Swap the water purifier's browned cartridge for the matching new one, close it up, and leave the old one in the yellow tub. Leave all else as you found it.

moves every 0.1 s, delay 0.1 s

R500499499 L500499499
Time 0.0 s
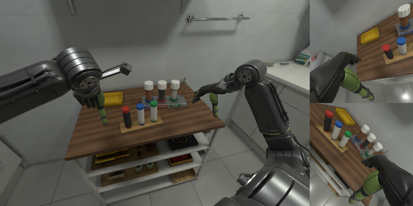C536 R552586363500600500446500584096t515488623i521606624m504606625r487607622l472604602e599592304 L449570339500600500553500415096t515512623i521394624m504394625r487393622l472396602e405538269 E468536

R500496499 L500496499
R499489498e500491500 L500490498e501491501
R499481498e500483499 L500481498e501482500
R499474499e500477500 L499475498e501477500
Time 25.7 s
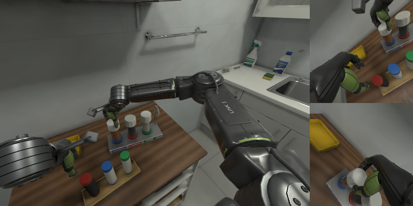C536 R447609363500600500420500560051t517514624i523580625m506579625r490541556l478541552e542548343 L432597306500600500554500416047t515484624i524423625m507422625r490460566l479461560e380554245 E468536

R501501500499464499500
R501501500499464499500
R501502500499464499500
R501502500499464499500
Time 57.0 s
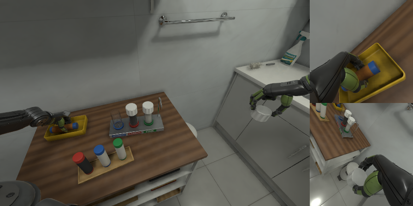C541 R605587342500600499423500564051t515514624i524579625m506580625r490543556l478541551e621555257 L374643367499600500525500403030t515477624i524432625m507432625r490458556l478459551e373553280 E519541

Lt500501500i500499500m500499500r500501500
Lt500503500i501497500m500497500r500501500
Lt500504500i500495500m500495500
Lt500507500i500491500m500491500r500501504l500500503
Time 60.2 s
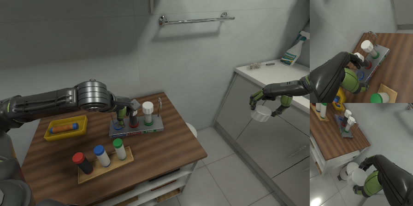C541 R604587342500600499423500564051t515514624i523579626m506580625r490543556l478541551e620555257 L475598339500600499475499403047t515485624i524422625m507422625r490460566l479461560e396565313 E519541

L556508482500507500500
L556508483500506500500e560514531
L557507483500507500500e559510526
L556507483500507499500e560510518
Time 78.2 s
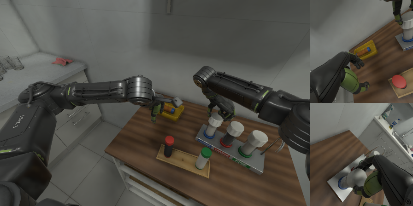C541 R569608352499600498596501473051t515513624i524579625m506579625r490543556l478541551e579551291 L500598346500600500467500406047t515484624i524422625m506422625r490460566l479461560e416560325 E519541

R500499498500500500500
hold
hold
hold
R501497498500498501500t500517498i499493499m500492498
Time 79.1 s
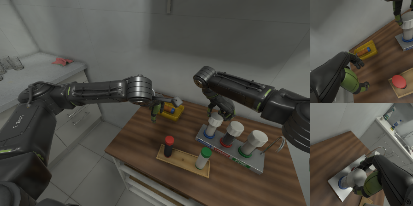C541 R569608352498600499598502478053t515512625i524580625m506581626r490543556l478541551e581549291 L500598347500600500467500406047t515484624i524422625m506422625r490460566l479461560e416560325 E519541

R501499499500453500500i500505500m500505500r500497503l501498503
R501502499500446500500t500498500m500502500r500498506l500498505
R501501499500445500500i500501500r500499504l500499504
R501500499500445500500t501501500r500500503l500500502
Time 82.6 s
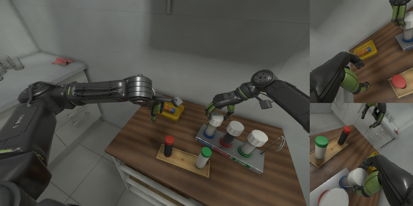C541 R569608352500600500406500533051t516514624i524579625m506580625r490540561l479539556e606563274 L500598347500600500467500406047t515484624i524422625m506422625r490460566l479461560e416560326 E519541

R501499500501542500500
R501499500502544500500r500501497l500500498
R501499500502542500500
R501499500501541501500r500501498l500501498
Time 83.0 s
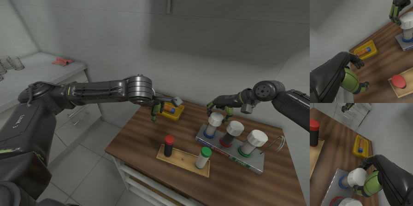C541 R569608352500600500437500578050t516514624i524579625m506580625r490541559l479539554e613562266 L500597347500600500467500406047t515484624i524422625m506422625r490460566l479461560e416560326 E519541

R501498500501541500500
R501498500501542500500r499501498l500501498
R501498500501543500500
R501498499502548500500
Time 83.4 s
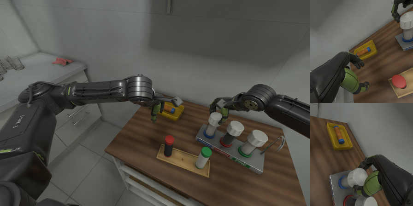C541 R569609352500600499494501600050t516514624i524579626m506580625r490542557l478541552e615559265 L500598347500600500467500406047t515484624i524422625m506422625r490460566l479461560e416560326 E519541

R500497499502553500500
R500497500502554500500
R500497500501554500500e465501532
R500497499501555500500
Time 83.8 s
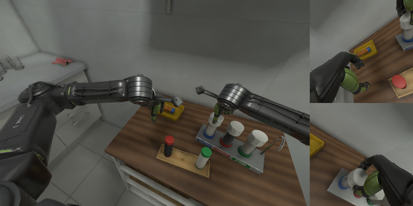C541 R569609352499600499573501568050t515514624i524579626m506580625r490542556l478541551e602561278 L500598347500600500467500406047t515484624i524422625m506422625r490460566l479461560e416560326 E519541

R500497498501554499500e458493531
R500497497501555499500e457481528
R500496497501551499500e458477523
R500496498501538499500e466480517
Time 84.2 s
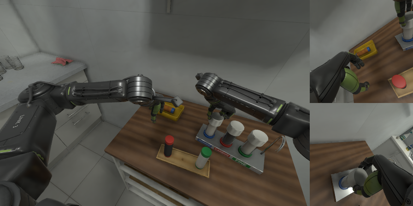C541 R569610352500600499600500495050t516514624i524579626m506580625r490542556l478541551e585555289 L500598347500600500467500406047t515484624i524422625m506422625r490460566l479461560e416560325 E519541

R500496498501524500500e477486510 Le499500500
R500495497501511500500e488492505
hold
hold
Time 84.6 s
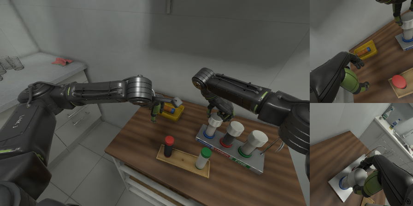C541 R569609352500600500596500473050t516514624i524579626m506580625r490542556l478541551e579551291 L500598346500600500467500406047t515484624i524422625m506422625r490460566l479461560e415560325 E519541

hold
R500499498500500500500
hold
R500498498
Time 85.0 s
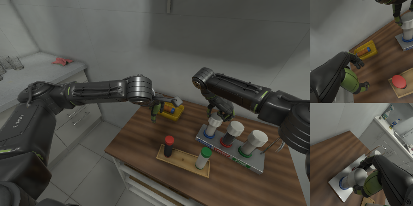C541 R569610352500600500596500473050t516514624i524579626m506580625r490542556l478541551e579551292 L500597347500600500467500406047t515484624i524422625m506422625r490460566l479461560e416560326 E519541

hold
R500499498500500500500
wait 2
Rt500522497i498488498m501488498r500501500l500501500
Rt500519497i498489498m501489498
R500497498t500509499i499495499m500495499
R500496498500498499500t500499500i500501500m499500500r500499500l500499500
R499495498500494499500t500497500i500503500m499503500
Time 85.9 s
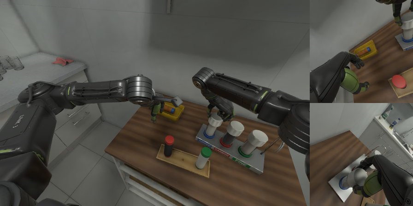C541 R569609352500600500596500473052t516513624i524580626m507580626r490543556l478542551e579551292 L500598347500600500467500406047t515484624i524422625m506422625r490460566l479461560e416560326 E519541

R500496498500488500500t500496500i500504500m500504500
R500498499499473500500t499496500i500505500m500505500r500499502l501500501
R501499500499456500500r500499506l501499503
R502498499499447500500t499499500i500501500m500501500e541488477
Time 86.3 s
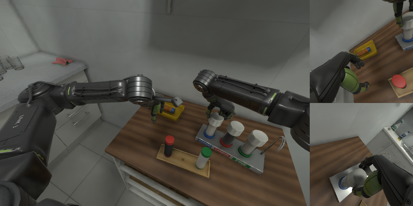C541 R569608352500600499599500514062t515509624i524586626m506586626r490541558l478540552e589549288 L500598347500600500467500406047t515484624i524422625m506422625r490460566l479461560e416560326 E519541

R502498498499446500500l501499506
R501498498500445500500r500500502e539492471
R501499499499445500500r500500502
R501499499499445500500r500500502l500500502
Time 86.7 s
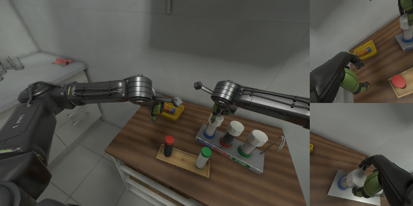C541 R569608352500600499557500582062t515509624i524585626m506586626r490540563l479539558e605545275 L500597347500600500467500406047t515484624i524422625m506422625r490460566l479461560e416560326 E519541

R501499499499446500500r500500502e528500470
R501499499500451500500r500500502e518497479
R501499499500458500500
R501500499499462501500r500500501
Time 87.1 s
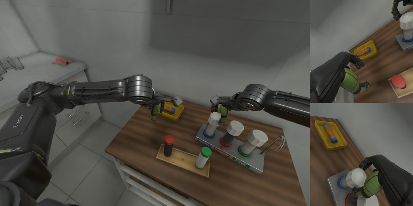C541 R569608352501600500487500599062t515509624i524585626m506586626r490540565l478539559e614545266 L500597347500600500467500406047t515484624i524422625m506422625r490460566l479461560e416560326 E519541

R501501500499464501500
R501500500500465500500
R500500499500466499500
R499501498499463500500e491527511
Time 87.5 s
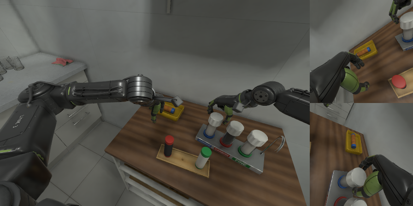C541 R569608352500600500439500579062t515509624i524585626m506586626r490540566l479539559e614551266 L500598347500600500467500406047t515484624i524422625m506422625r490460566l479461560e416560326 E519541

R498501498499458500500e483536518
R499501498499456500500
R499501498499461500500
R499499499500470500500
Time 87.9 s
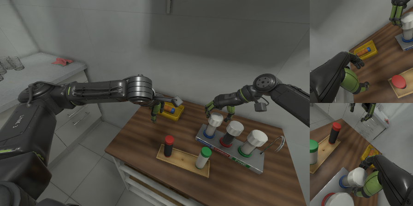C541 R569609352499600499405500531062t515509624i524585626m506586626r490540566l479539559e606561275 L500598347500600500467500406047t515484624i524422625m506422625r490460566l479461560e416560326 E519541

R500499498500483500500
hold
hold
R500499499
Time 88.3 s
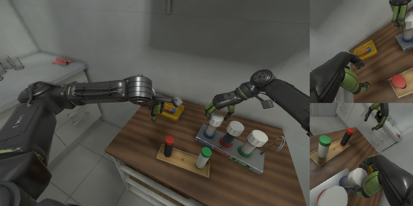C541 R569609352499600500401499516062t515509624i524585626m506586626r490540566l479539559e602562278 L500598347500600500467500406047t515484624i524422625m506422625r490460566l479461560e416560326 E519541

Rt500505500i499495500m500495500
hold
Rm500495500
Rt500499500i500499500m500494500
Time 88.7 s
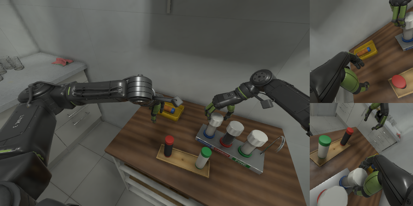C541 R569609352499600500401499516055t515512624i523581626m506582626r490540566l479539559e602562278 L500598347500600500467500406047t515484624i524422625m506422625r490460566l479461560e416560326 E519541

Rt500505500i500498500m500497499
Rt501514498i500494499m500494498r500500498l500500498
Rt501522497i499490499m500491498r500500497l501500497
Rt501522497i499490499m500490498
R500499499501503500500t502522496i499488498m500488497r500500497l501501497
R500499499501515499500m500487497r500500497
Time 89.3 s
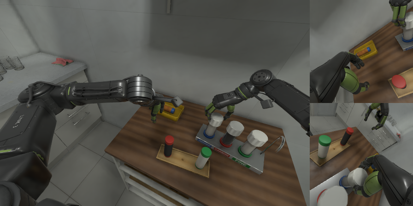C541 R569609352499600500401499517051t515514624i524580625m506580625r490540563l479539557e603562277 L500598347500600500467500406047t515484624i524422625m506422625r490460566l479461560e416560326 E519541

R500499499501528499500l500500498
R501499499501537500500r500500497l500500498e525492476
R501498499501542501500
R501498500501542501500t501522496r500501497l500501498
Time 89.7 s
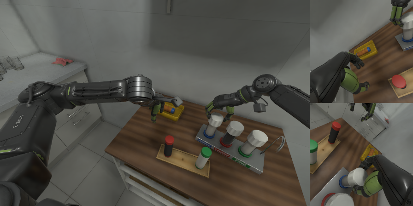C541 R569609352501600500418501557051t516514624i524580625m506580625r490540559l479540554e613559268 L500598347500600500467500406047t515484624i524422625m506422625r490460566l479461560e416560326 E519541

R501498500502538500500
R501497500502537500500e506481494
R501497500501537501500i498488499m500488497r500501499l500501499e501478499
R501497500501537501500
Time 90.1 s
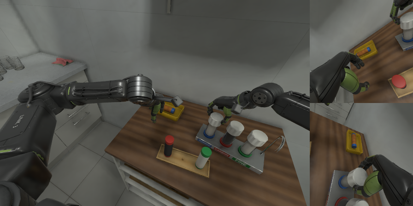C541 R569609352500600500462500593051t516514624i524580625m506580625r490541557l478541552e616552264 L500598347500600500467500406047t515484624i524422625m506422625r490460566l479461560e416560326 E519541

R501497500501538500500
R500497500501543500500r499501499
R500496500502548500500e481494522
R500496500502552500500e474496528
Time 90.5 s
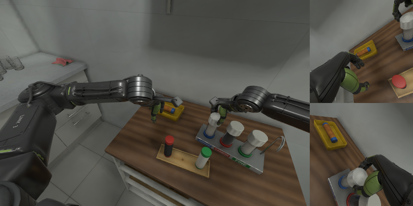C541 R569610352500600499522501598051t516514624i524580625m506580625r490542556l478542551e611549270 L500598347500600500467500406047t515484624i524422625m506422625r490460566l479461560e416560326 E519541

R500496500502554500500e468499531
R500496500502555500500e463503532
R500496499502555500500e459503531
R500496499501554500500
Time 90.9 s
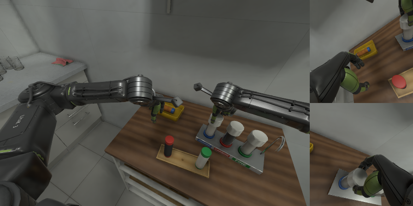C541 R569610352499600500585501552051t515514624i524579626m506579625r489542556l478542551e596550283 L500598347500600500467500406047t515484624i524422625m506422625r490460566l479461560e416560326 E519541

R500495499501554500500
R500495498501546499500e460501520 Le499500500
R500496498501531499500e471493512
R499495498501517499500e482495507
